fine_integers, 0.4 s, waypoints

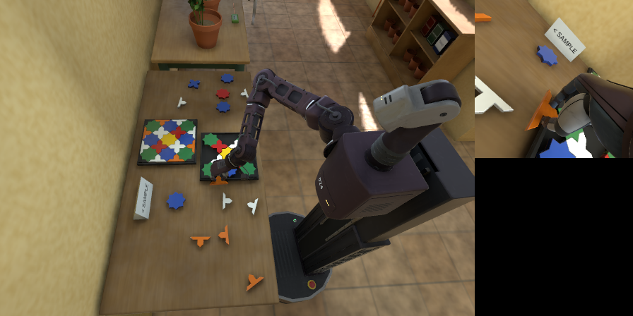R 409 -219 51, 1 0 -100, 100 -3 1, 8, tips 13 24 104, 13 53 105, 6 37 55, -8 34 49, -18 34 45. Base. Camera 455 254 979, -12 -52 -85, -99 14 6
40930,-21871,5113,22531,21843,67,820,1283,2443,10400,1266,5349,10492,561,3696,5458,-820,3378,4947,-1797,3381,4464,0,0,0

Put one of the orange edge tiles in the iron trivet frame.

40142,-24007,4135,23100,21252,-34,0,1484,4095,9849,1564,3700,9941,562,3796,5222,-823,3378,4877,-1807,3507,4285,-6,61,-2
